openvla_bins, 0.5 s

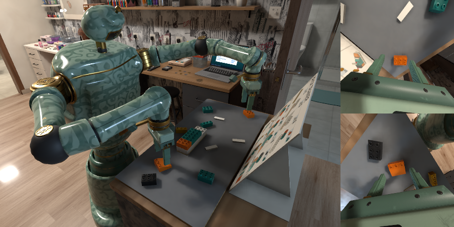R -28 140 707, 4 86 51, -43 -44 78, 66. L 348 -45 940, 4 86 51, 0 -51 86, 66. Base. Camera 544, -5 -86 -51

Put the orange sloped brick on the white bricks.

128 128 128 128 128 128 152 149 135 147 127 98 111 154 128 128 128
